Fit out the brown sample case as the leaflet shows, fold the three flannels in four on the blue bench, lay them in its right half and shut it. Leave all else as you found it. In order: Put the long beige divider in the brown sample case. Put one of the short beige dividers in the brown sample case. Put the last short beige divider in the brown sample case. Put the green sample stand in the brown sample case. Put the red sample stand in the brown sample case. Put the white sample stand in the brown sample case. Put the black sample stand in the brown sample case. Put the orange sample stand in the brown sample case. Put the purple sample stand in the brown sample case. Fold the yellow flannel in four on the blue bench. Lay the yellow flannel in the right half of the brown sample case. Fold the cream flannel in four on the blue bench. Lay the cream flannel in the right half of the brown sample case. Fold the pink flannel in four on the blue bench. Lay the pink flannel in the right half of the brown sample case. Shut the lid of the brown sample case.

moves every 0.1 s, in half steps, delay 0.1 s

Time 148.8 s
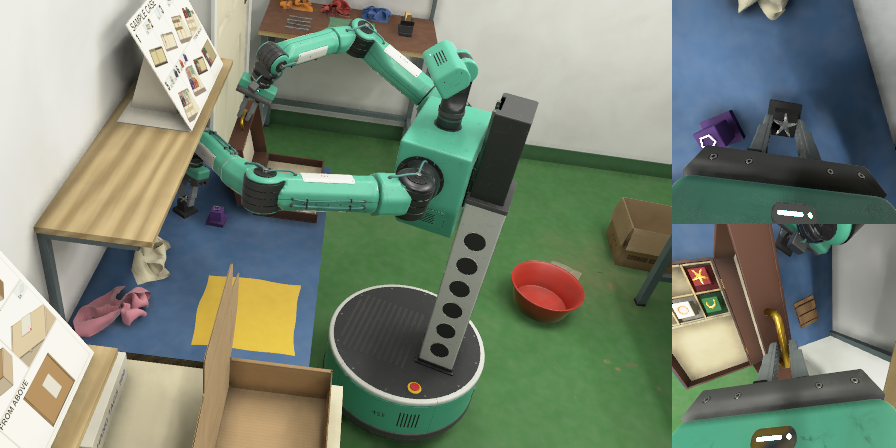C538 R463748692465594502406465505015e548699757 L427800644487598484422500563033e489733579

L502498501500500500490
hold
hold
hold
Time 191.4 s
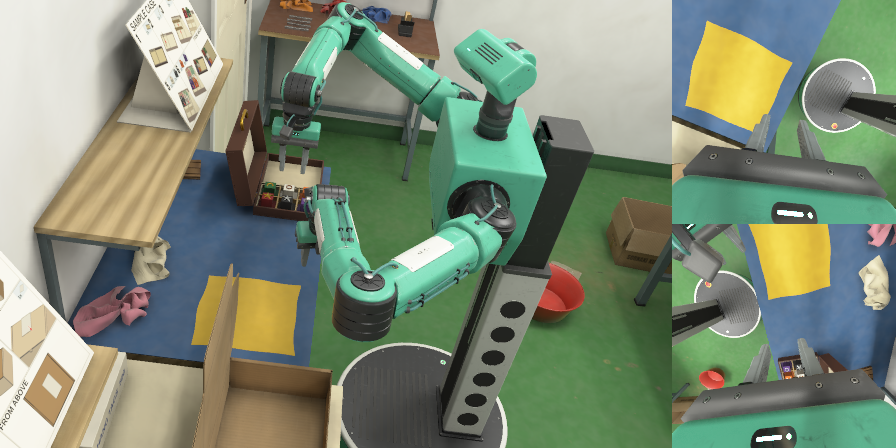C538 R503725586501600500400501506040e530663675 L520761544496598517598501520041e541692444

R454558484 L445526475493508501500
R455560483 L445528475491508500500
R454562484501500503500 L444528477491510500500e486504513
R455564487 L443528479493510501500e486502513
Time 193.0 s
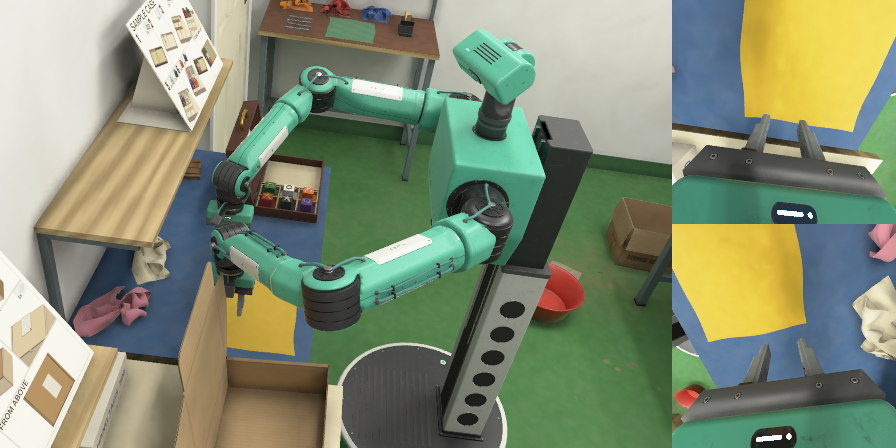C538 R468783574500600500400500505040e516699648 L473791524500600497600500495041e528702458

R475572491495500502500 L452542483
R480568491495500502500 L455542487
R483562493495500502500 L462538491499500502500
R487548495 L471530491
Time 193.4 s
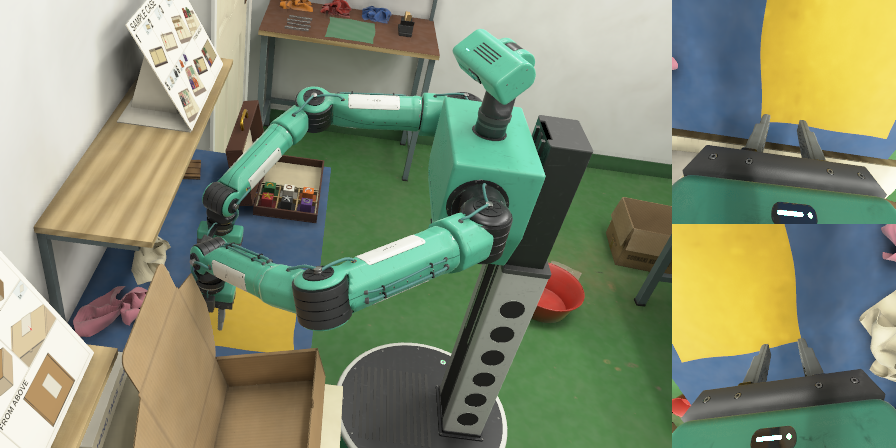C538 R463797572500600497400500505040e516708644 L464799520500600496600499495041e525707462

R492536498 L479520493
R498518499499500502500 L490510497
hold
hold
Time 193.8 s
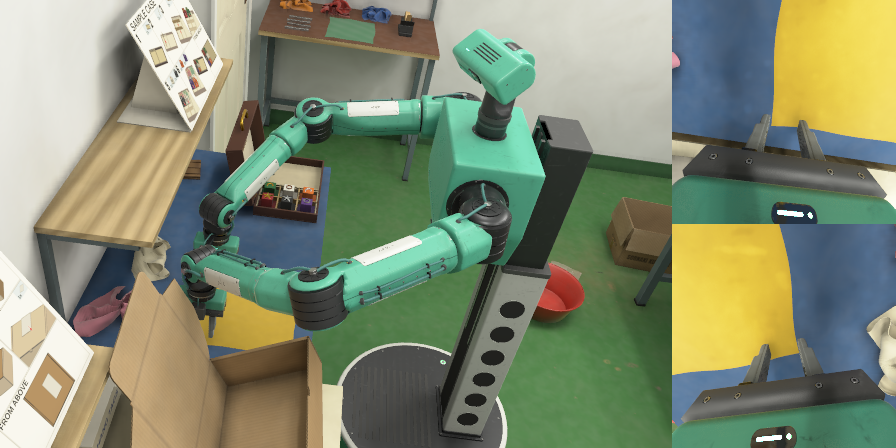C538 R461803571500600495400500505040e517715641 L460804519500600495600500495041e524710465

hold
R502498501
R502500501 L502498501
R502506501 L501506498
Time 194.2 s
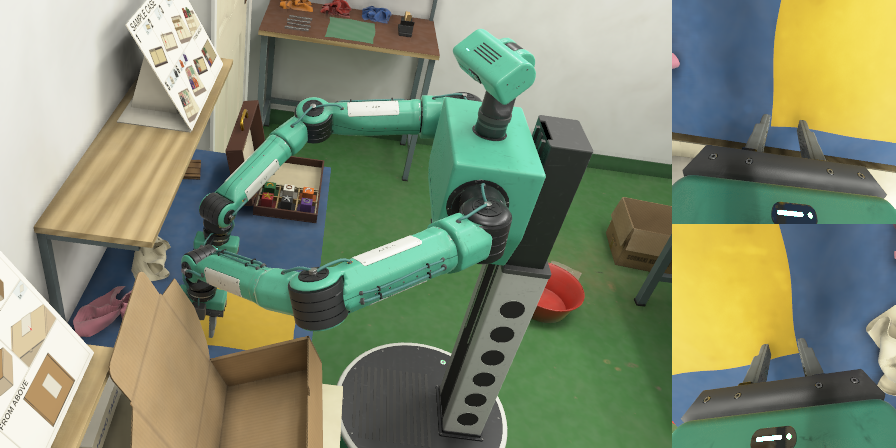C538 R461803571499600495400500505040e517715641 L460804519500600496600500495041e524710465

R501512503 L502512496
R501516503 L503516499
R502514501 L502514501
R502510501 L501510503
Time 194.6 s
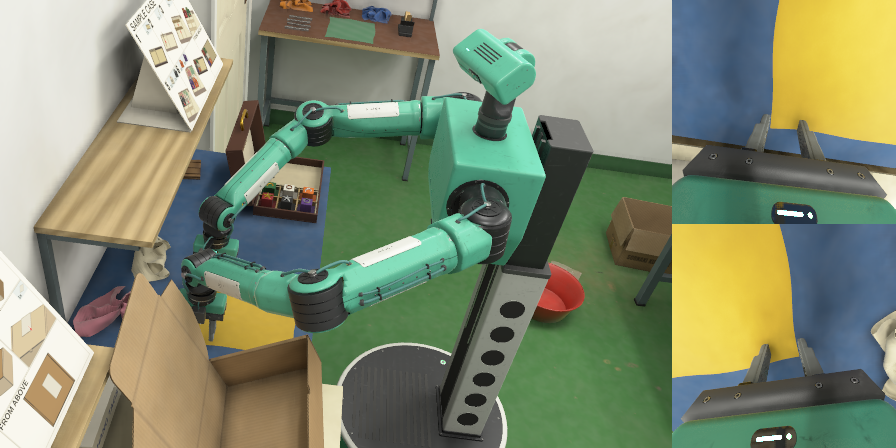C538 R461807571500600495400500505040e517717640 L460807518500600495600500495041e524712465

R502508501 L502506501
R502508501 L502502501
hold
R501506503 L499502502
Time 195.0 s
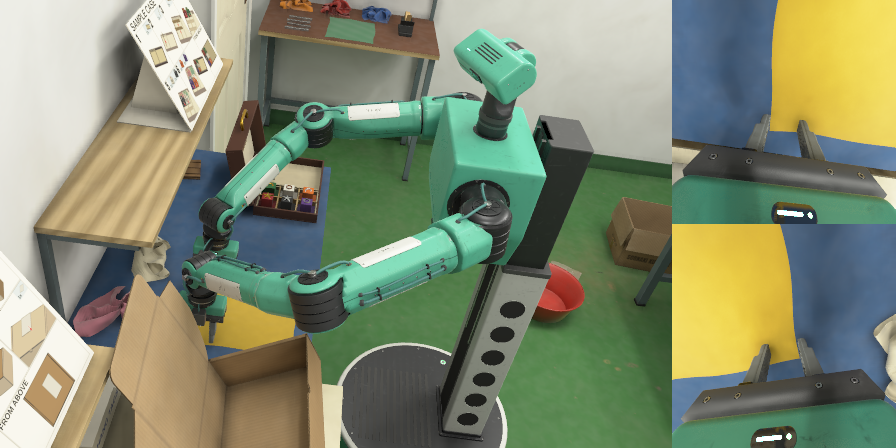C538 R461807571500600496400500505041e517718639 L460808518499600495600500495041e524713466

R501504503 L501504503
L502504501
L502506501
hold
L502504501
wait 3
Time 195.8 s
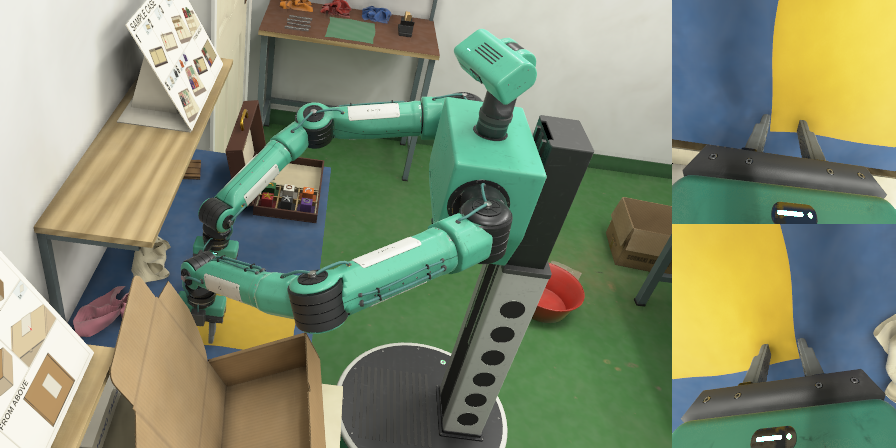C538 R461807571500600496400500505041e517718639 L460808518500600495600500495041e523713466

R502504501499500502496 L502504501499500502496
hold
L500504500500500500496
R499504502499502502496
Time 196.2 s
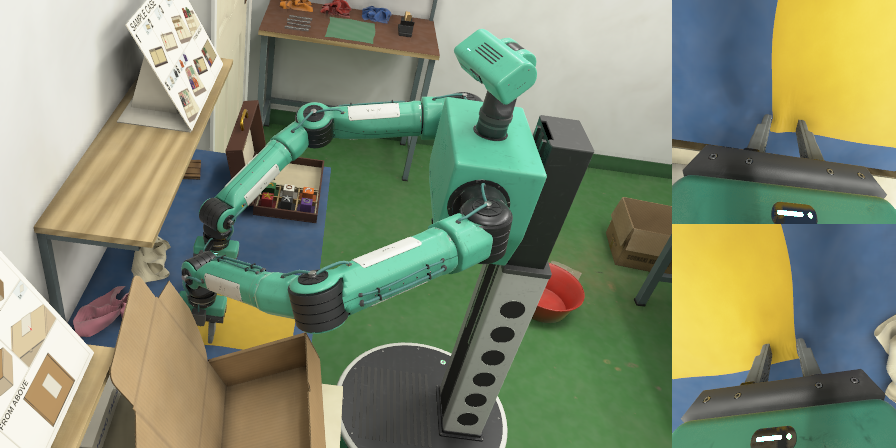C538 R461807571500600495400500505037e517718639 L460808518500600495600500495034e523713466

L499504502499500502496
R498504504499500502496
L500504500500500500496
R499504502500500500496
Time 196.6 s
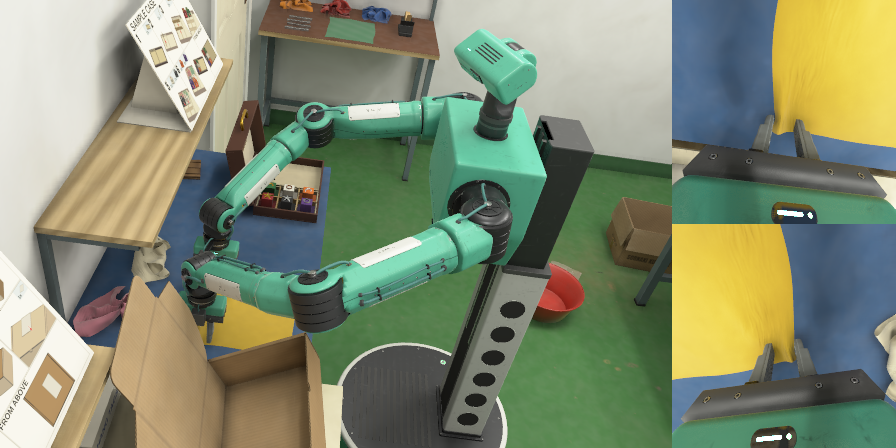C538 R461807571500600495400500505030e517718639 L460808518500600495600500495027e523713466

L500504500499500502496
R498504504499500502496
L500504500500500500496
R500504504499500502496
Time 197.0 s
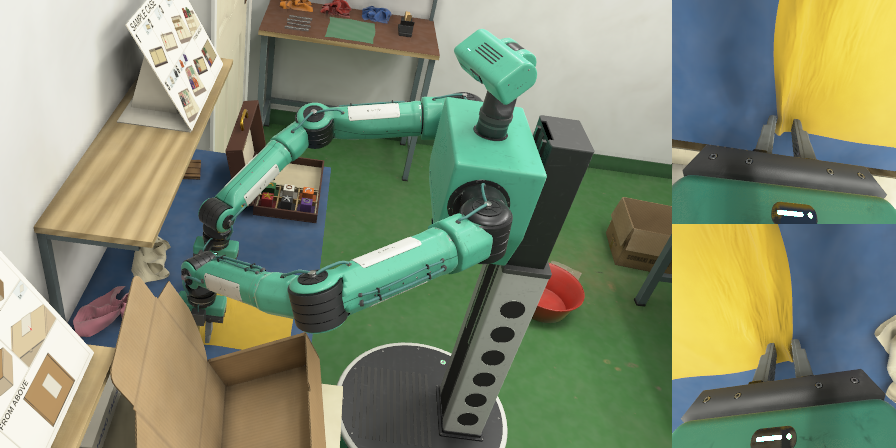C538 R461807570500600495400500505023e517718639 L460808519500600495600500495020e523713466

L500504500499500502496
R498504504499500502496
L502504501499500502496
R500504504502500501496 L500504500500500500500
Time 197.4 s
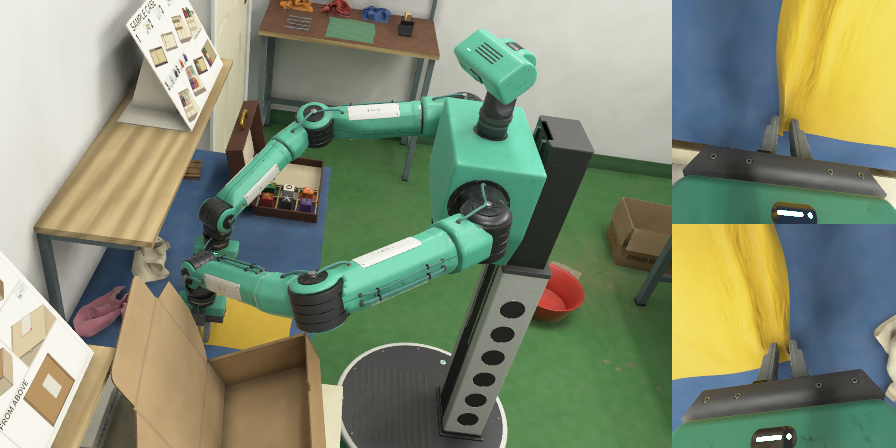C538 R461807570500600495400500505016e517718639 L460808519500600495600500495013e523713466

L500504500500500500497
R500504504499500502497
L502506501499500502497
R498506504500502500497
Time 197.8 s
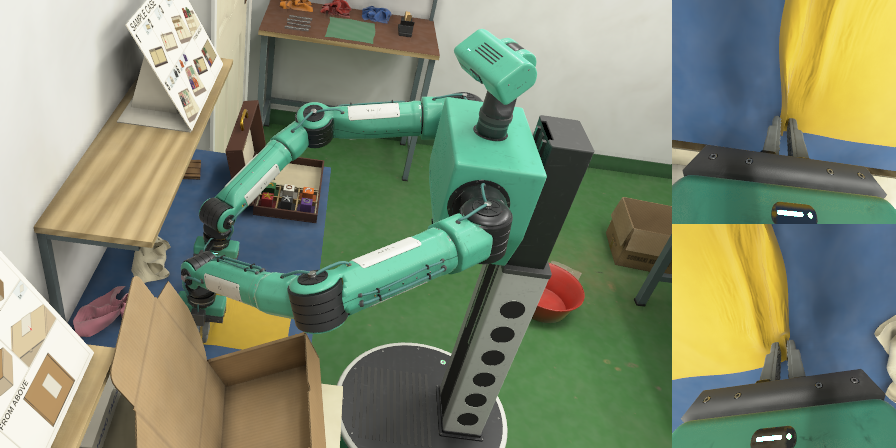C538 R461807570500600495400500505010e517718640 L459808519499600495600500495006e523713466

R498504504 L502504501500500500497
R500504504499500502497
hold
L503506499
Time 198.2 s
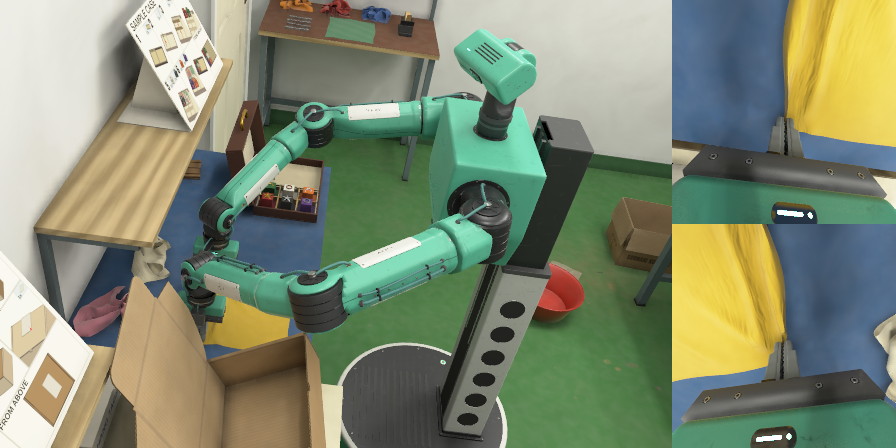C538 R461807570500600494400500505002e517718640 L459808519499600495600500495002e523713466

R501504503502500501500
L503504499
R500504504500500500506
hold
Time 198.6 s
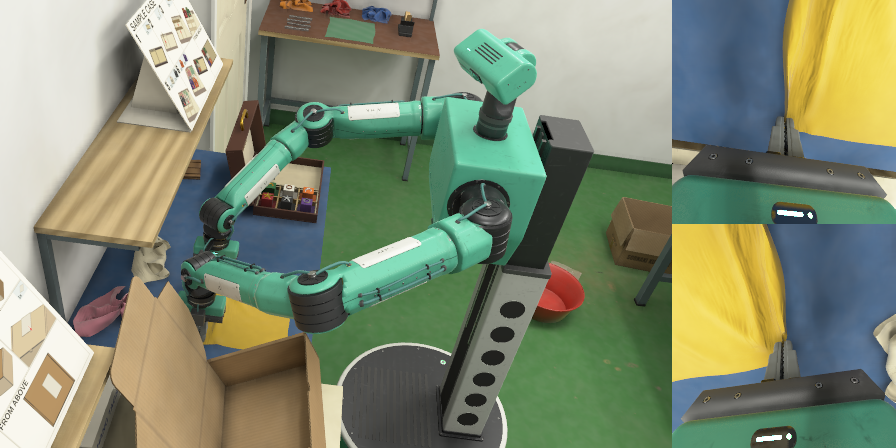C538 R461807570499600495400500505002e517718639 L459808519499600496600500495002e523713466

hold
L504506500
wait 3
R501506503
L503504499
hold
hold
R505500503499500502500 L509498500497500501500
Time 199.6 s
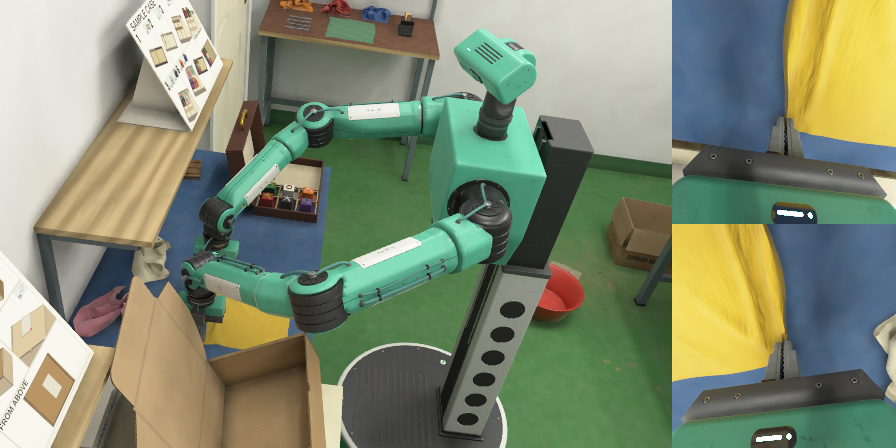C538 R461807570500600495400500505002e517718639 L459808519499600496600500495002e523713466

R512492504498500504500 L513492500495500504500
R519482503497500505500 L520482501493500505500
R523472503496500507500 L524472502492500507500
R526468503495500509500 L527466501491500509500
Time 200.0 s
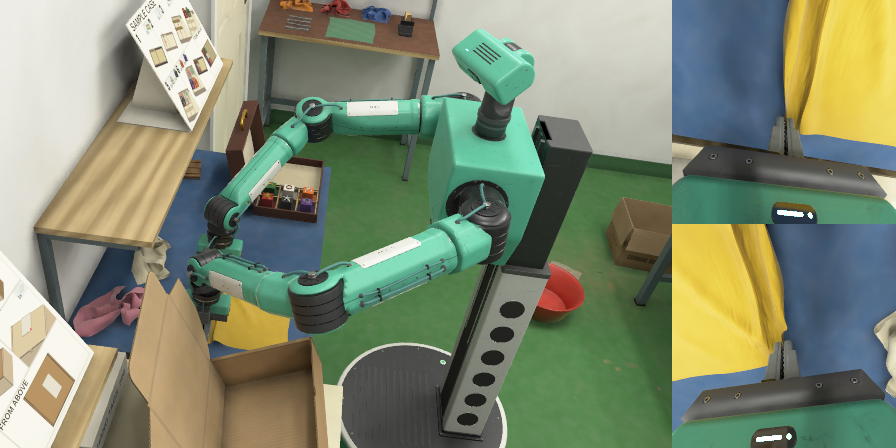C538 R463805570496600493400497505002e517715643 L462806519497600492600503495002e524711464

R527468501495500509500 L528466499494500508500
R527468501497500510500 L529468502495500509500
R527468501499500511500 L529468502500500509500
R529468502500500509500 L529468502500500509500
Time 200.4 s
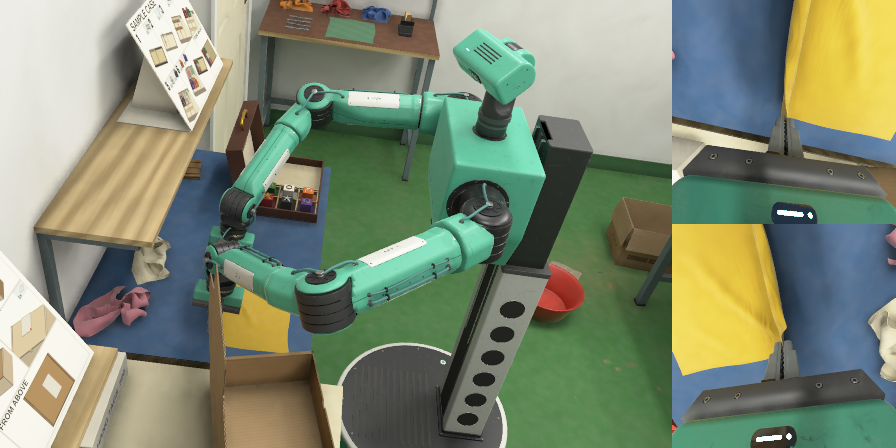C538 R468798571489599490401490505002e516709650 L468799519490599488599510495002e527707460

R529468502500500509500 L530468500500500509500
R530472503500500509500 L531472501500500509500
R531474501500500509500 L532474499501500512500e516482479
R534474500501500510500 L534474500501500512500
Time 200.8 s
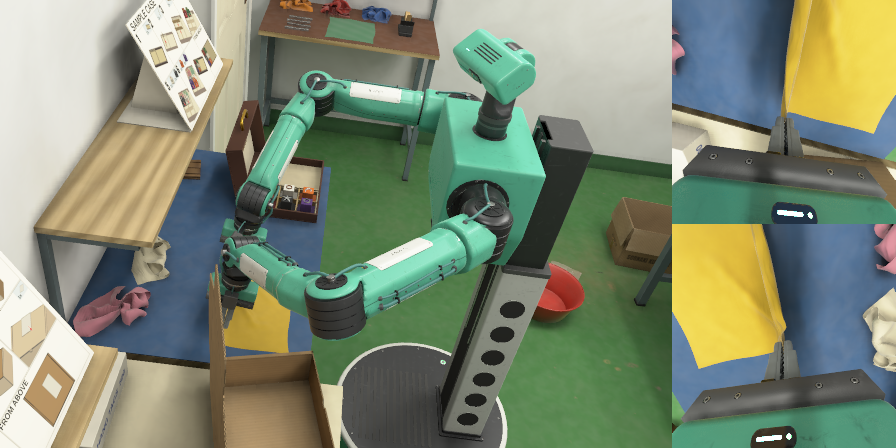C538 R475792571481598490402482505002e517700655 L474793518481598488598518495002e532702453

R534474500501500512500 L536474501501500512500
R536476501501500512500 L538478502501500512500
R538484502501500512500 L538484502501500512500
R538494502501500512500 L538492502501500512500
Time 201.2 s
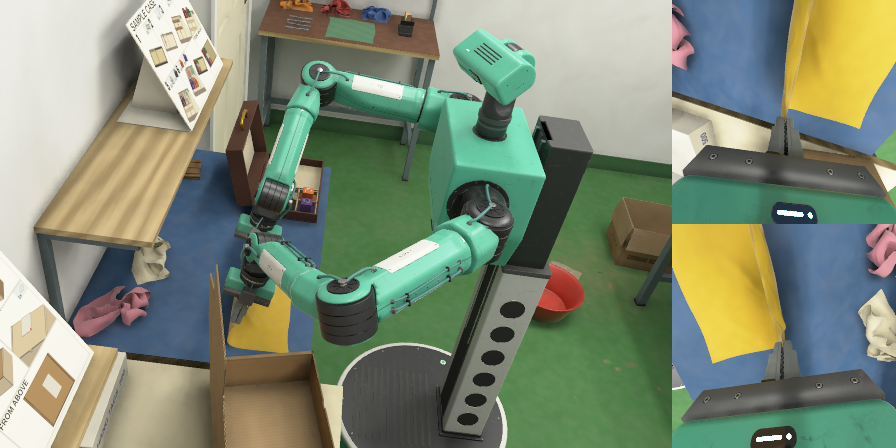C538 R482787571474596491403474505002e517696657 L481788519474596489596526495002e535701449

R536502501501500512500e500488496 L538500500501500512500
R538508502500500513500 L538510500501500512500
R538514500500500513500 L538514500501500512500
R537516499501500512500 L536516501501500512500
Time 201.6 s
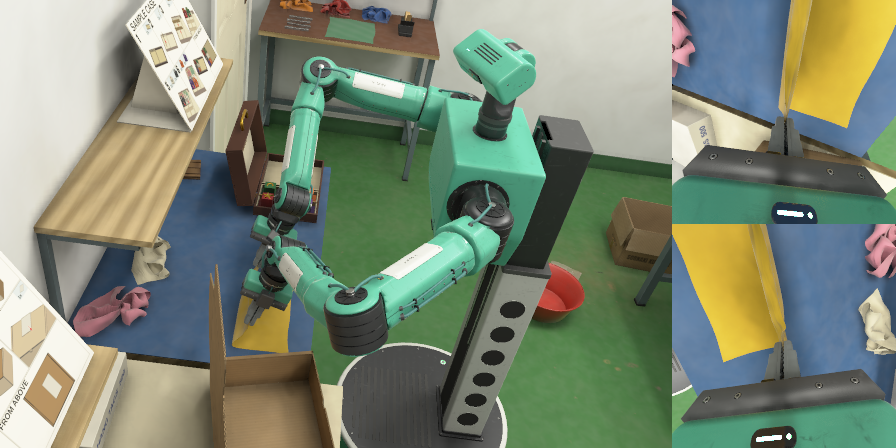C538 R489788571465593491406465505002e517693657 L489789518465593489594534495002e540702445

R536518501501500512500 L536518501501500512500
R533520502501500512500 L535520503501500512500
R533524502501500512500 L533522502501500512500
R530526503501498510500 L531524501501500512500
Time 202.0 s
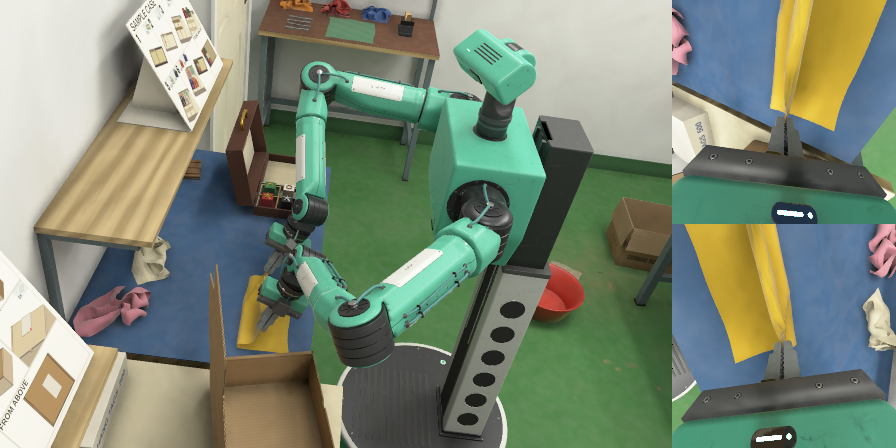C538 R497794571456589491410456505002e517697655 L497794519456589490590543495002e543707442

R530526503501500510500 L530526500499500511500
R529526502500500509500 L530526500500500509500
R527526501500500509500 L529526502501500510500e502518501
R526526503500500509500 L527526501500500509500
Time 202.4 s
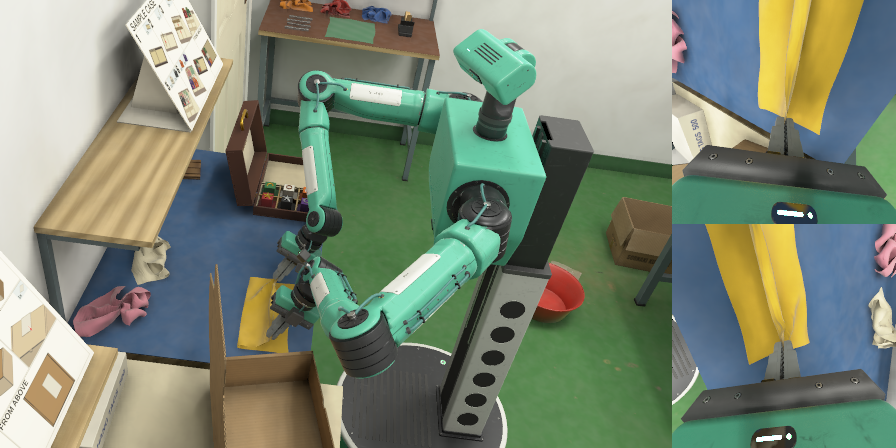C538 R503800571450586491413450504002e516703653 L503800518450586490587550496002e544712442

R522524501500500509500e499522486 L522524501501500507500
R518522501501500507500 L518522501502500505500
R513514500 L513514500500500504500
R508506502 L508506502
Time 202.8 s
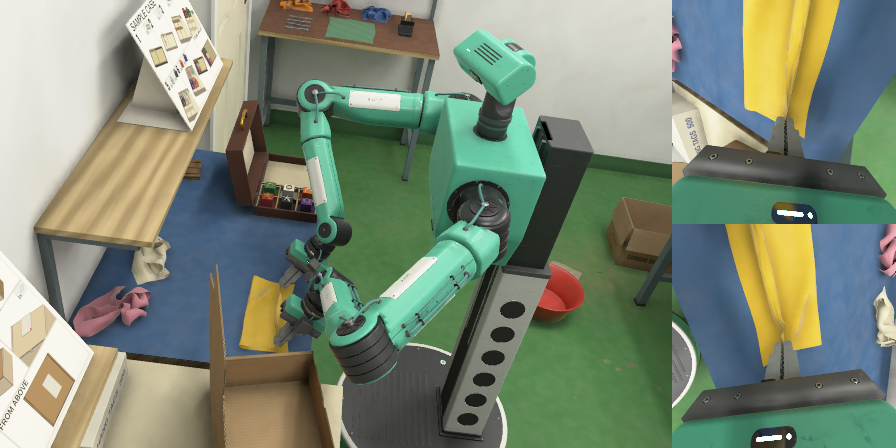C538 R506804570446584491416446504002e516707650 L507805518446584490584554496002e545716442

R504502505499500502500
R503500504
L502498501
hold
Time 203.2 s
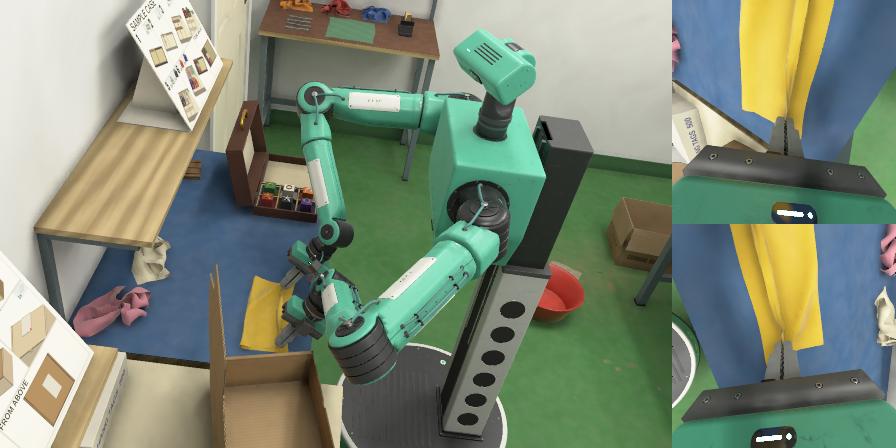C538 R507805571445583491416445505002e516707650 L507805518446584490584554496002e544717442

L504498500
R506498501 L508500498
R512500502 L509500496
R511500501
L504498500
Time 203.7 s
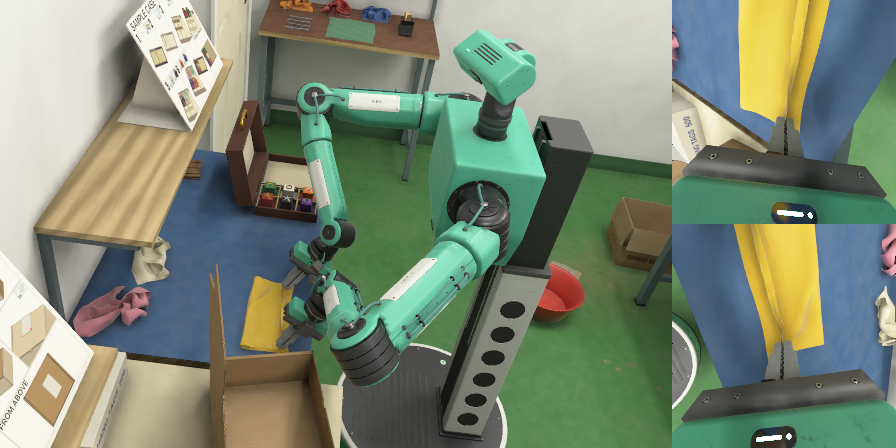C538 R508805571445583491416445505002e516708650 L508806518446584490584554496002e545717441

hold
hold
R502498501500500500531 L502498501499500502531
hold
L502498501500500500500
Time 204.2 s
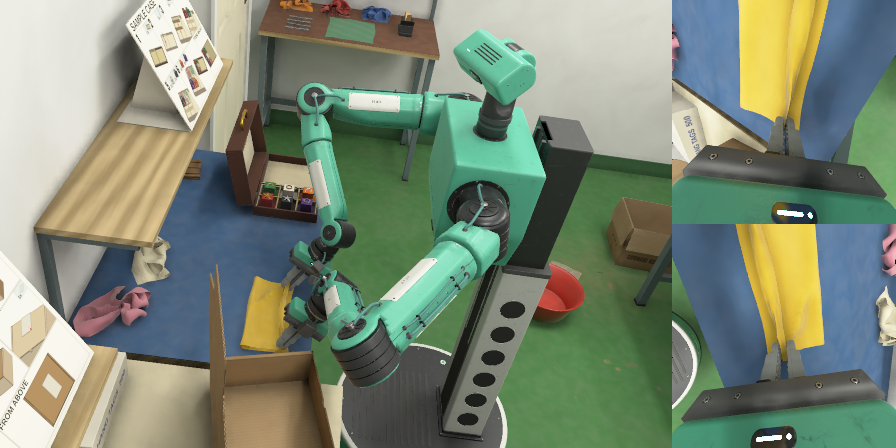C538 R507804571444583491417444505029e516707650 L507805518445583490583555495023e545716441

hold
hold
hold
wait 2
R511506501 L511506501
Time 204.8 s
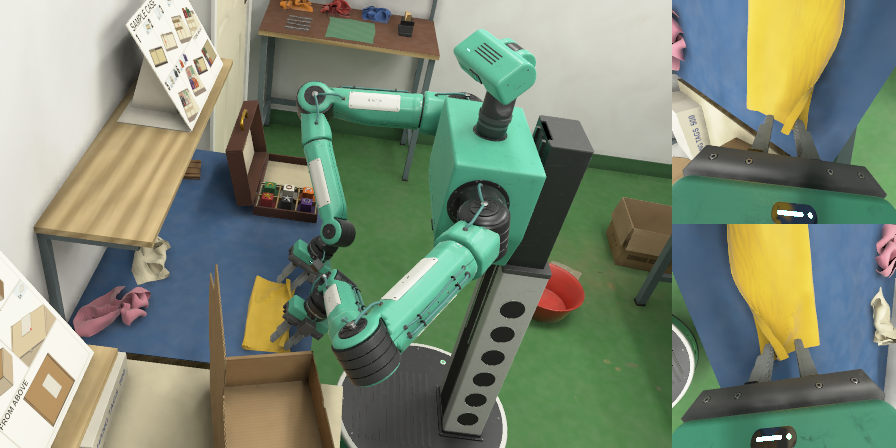C538 R507803571444582491417444505031e516707649 L507804518444582490583556496031e546716441

R511502501 L512502499
R515500501 L516500500
R520498501 L519500499
R525498500 L522498501
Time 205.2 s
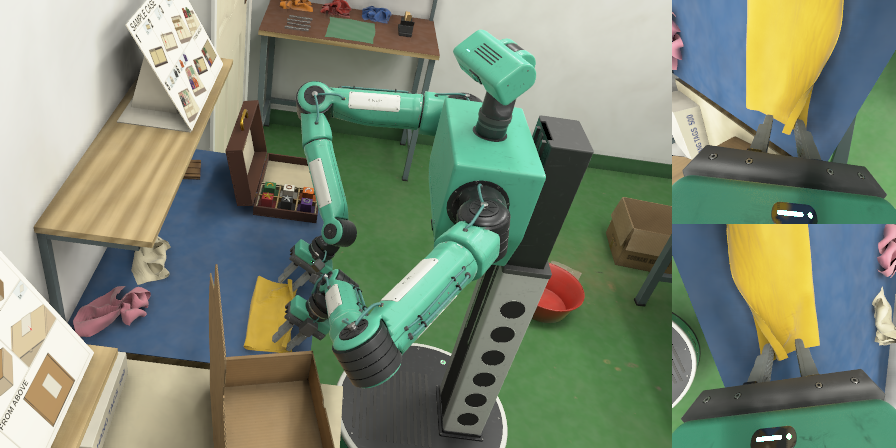C538 R509803571445583491417445504032e516707650 L509804517445583490584555496033e546716441

R528496499 L530496500
R532494499 L532494499
R532490499e499496488 L532490499
R528482499 L529482502
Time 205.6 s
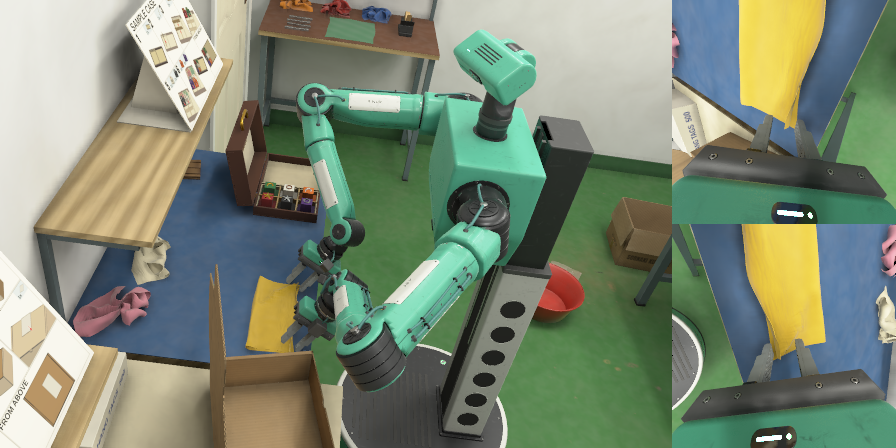C538 R515802570445583491416446504033e516708648 L515803517446583490584554496033e549717439

R521476500 L522476501
R513472500 L511472501
R506472501 L504472502
R501482503 L502482501
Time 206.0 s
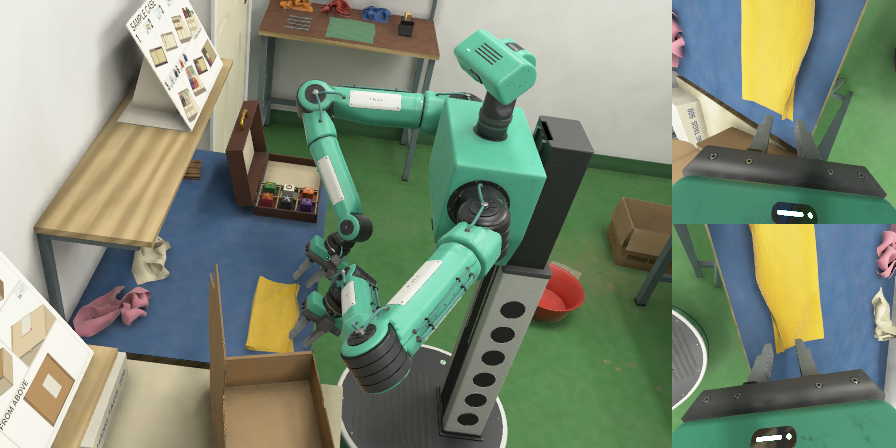C538 R518797570445583491416446504033e516705648 L518798517446583490584554495033e550716438

hold
hold
hold
R502496508501500498508 L501496503503496499508
R503494515502502496500 L500492504506492497500e496490503
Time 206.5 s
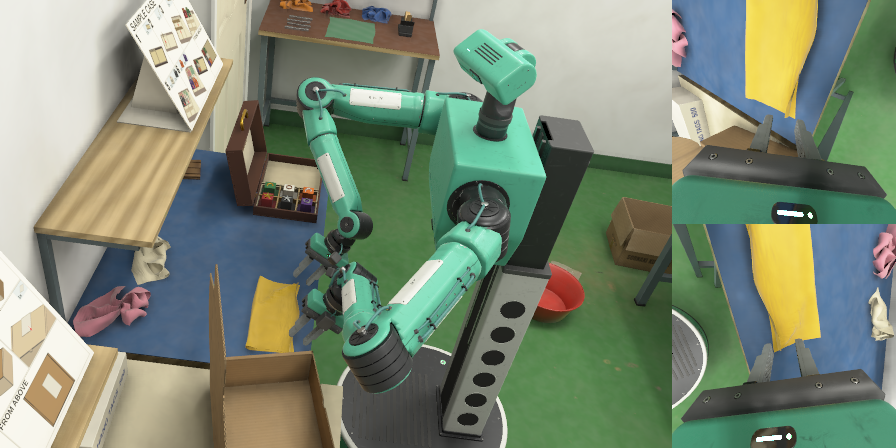C538 R518796570445583491416446504033e516704648 L518797517446583490584554495033e550715437

R503490524504502493500 L497490505508486493500
R502488530505502491500 L496488507511482492500
R501488537505502491500 L496488507514480491500
R502488539503504490500 L494488506514478491500
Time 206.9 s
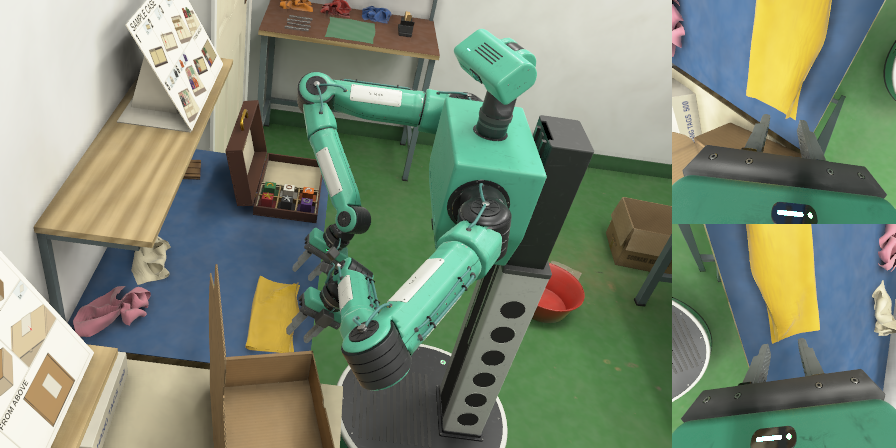C538 R518794576450586494413450504041e516700654 L517795518451587491586550509041e550713437

R502486539504504488500 L493490505514478491500
R502486539506502489500e507476529 L492490507515478490500
R502488538506502489500e506472531 L493490505515478490500
R503490540505504491500e508480532 L493492505514478491500
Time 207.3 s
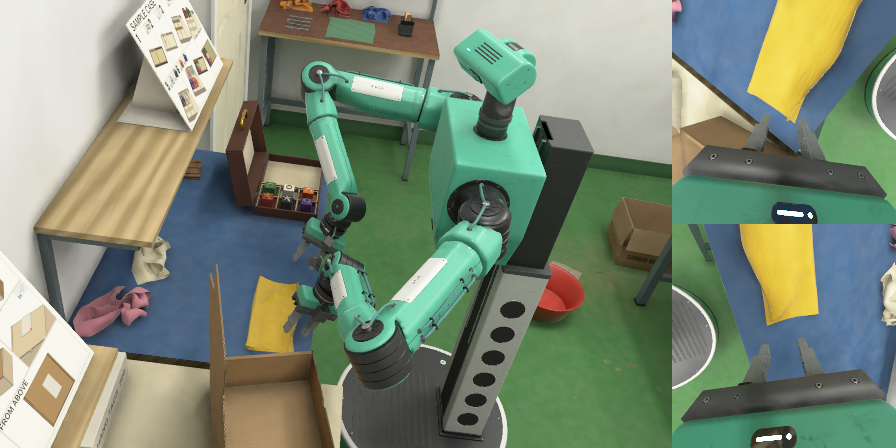C538 R518792583456590498410456504041e517696660 L515794519458590492587543526041e550712437

R503492540505504491500e508482536 L493496505514478491500
R503492540503502490500e511484535 L493498505514478491500
R502490539500500491500 L493498505512476491500
R502492538499500493500 L491500504509476491500
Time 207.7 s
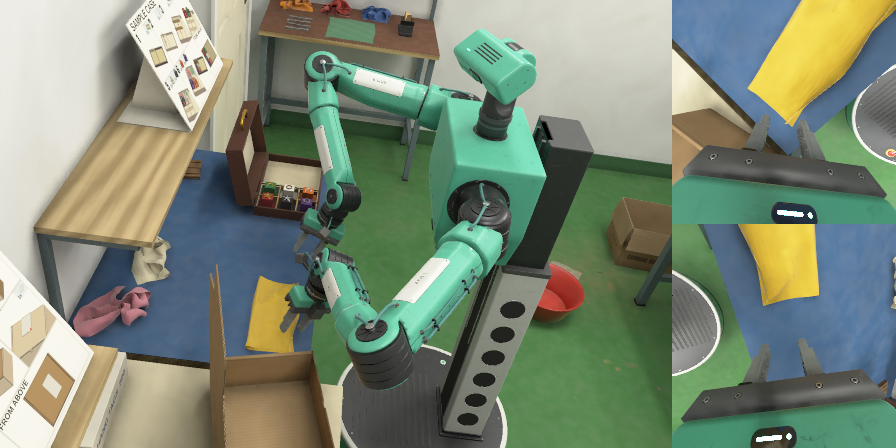C538 R518790592463593501407463505041e520691670 L513793520466594496582532547041e551711436

R502494538498500492500 L489500503507476490500
R502492538498500492500 L488500501507474490500
R502492538497500494500 L487500502507474490500
R502492538497500494500 L488502501506474492500
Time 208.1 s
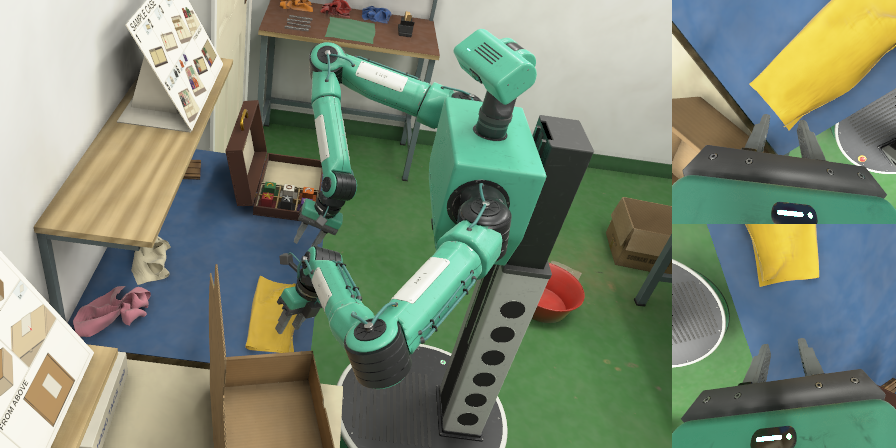C538 R518789599468595500405468505041e523689677 L511793520473596496575524562041e550712437

R502494539498498492500e522486544 L487504500506474492500
R503494540498498492500e521484541 L487504500507476490500e487498507
R504494539497500494500 L487504500507476490500
R502494538497500494500 L487502500507474490500
